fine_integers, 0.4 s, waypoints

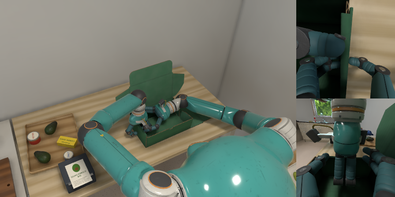R 507 41 98, -3 99 -13, 99 5 9, 84, tips 0 -50 145, 12 50 147, -12 51 147. L 507 57 25, 0 -1 -100, -2 100 -1, 13, tips 0 15 129, 12 -15 131, -12 -15 130. Base. Camera -254 446 1028, 64 -37 -67, -48 -88 3
50733,4081,9758,-12266,-13980,-11845,8376,0,-5035,14548,1152,5004,14673,-1152,5098,14661,50683,5693,2531,264,-31382,134,1291,0,1465,12867,1151,-1541,13072,-1151,-1530,13025,0,0,0

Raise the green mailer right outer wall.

50814,3540,7831,-12462,-14372,-11758,8742,0,-5448,14558,1152,4968,14660,-1152,5008,14678,50930,5621,2795,267,-31390,133,1483,0,1616,12962,1151,-1524,13062,-1152,-1513,13015,7,-3,-1
